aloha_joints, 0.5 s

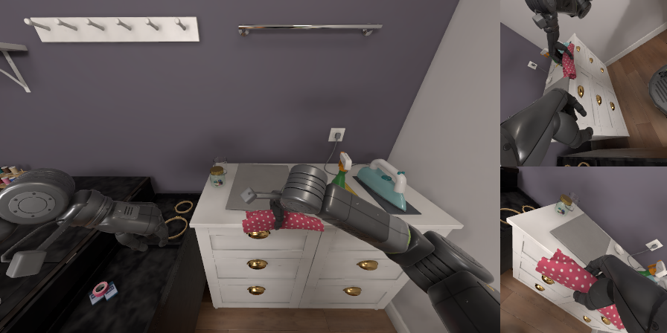R joints 76 26 -58 116 46 -106 65, 470 -58 365, 0 0 -100, 100 9 0, 25, tips 18 32 125, 21 72 126, 4 71 125, -13 68 122, -28 75 109. L joints 65 78 -42 128 103 -71 -25, 367 251 383, 16 6 -99, -35 94 0, 13, tips 14 -27 124, 15 -66 125, 6 -43 74, -10 -40 66, -22 -39 59. Torso joints 257. Base. Camera 120 5 744, 87 4 -49, 4 -100 0
[1.137, 1.364, -0.741, 2.227, 1.795, -1.238, -0.434, 0.13, 0.014, -0.027, 0.124, 0.015, -0.066, 0.125, 0.006, -0.043, 0.074, -0.010, -0.040, 0.066, -0.022, -0.039, 0.059, 1.321, 0.446, -1.019, 2.027, 0.808, -1.850, 1.130, 0.26, 0.018, 0.032, 0.125, 0.021, 0.072, 0.126, 0.004, 0.071, 0.125, -0.013, 0.068, 0.122, -0.028, 0.075, 0.109, 0.257, 0.000, 0.000, 0.000]

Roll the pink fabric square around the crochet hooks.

[1.137, 1.363, -0.741, 2.226, 1.795, -1.239, -0.435, 0.14, 0.014, -0.027, 0.124, 0.015, -0.067, 0.125, 0.006, -0.044, 0.074, -0.010, -0.040, 0.065, -0.021, -0.039, 0.059, 1.321, 0.445, -1.019, 2.026, 0.808, -1.850, 1.129, 0.25, 0.018, 0.033, 0.125, 0.021, 0.072, 0.125, 0.004, 0.071, 0.126, -0.013, 0.067, 0.122, -0.027, 0.076, 0.110, 0.257, -0.012, 0.000, 0.002]
